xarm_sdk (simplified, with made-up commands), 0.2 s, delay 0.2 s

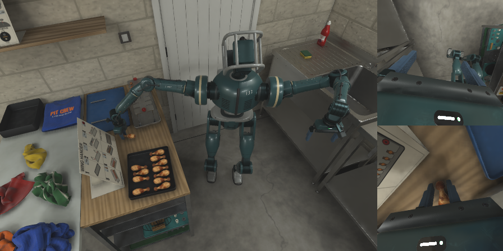R 185 -758 837, 0 0 -100, -100 1 0, 31. L 351 411 1099, 0 0 -100, 0 -100 0, 110. Base. Camera 1118 -125 1998, -67 -12 -73, -11 99 -6
right.set_servo_cartesian([184.9, -757.6, 837.3, -179.7, 0.0, -90.5])
right.set_gripper_position(240)
left.set_servo_cartesian([351.5, 410.7, 1098.6, 180.0, 0.0, 0.0])
left.set_gripper_position(850)
base.move(0.0, 0.0, 0.0)

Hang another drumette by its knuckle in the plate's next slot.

right.set_servo_cartesian([184.9, -757.7, 837.4, -179.7, 0.0, -90.5])
right.set_gripper_position(216)
base.move(0.2, 0.0, 0.0)
